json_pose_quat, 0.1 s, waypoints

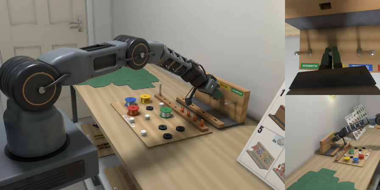R 821 61 897, 74 -21 -64, 17 98 -13, 8. Base. Camera -59 -633 1314, 53 76 -37, 82 -57 2
{"arm": {"position": [0.821, 0.061, 0.897], "rotation": [0.416, 0.050, 0.903, -0.095], "gripper": 0.008}, "base": [0.000, 0.000, 0.000]}

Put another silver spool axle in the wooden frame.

{"arm": {"rotation": [0.416, 0.046, 0.903, -0.098], "gripper": 0.024}}
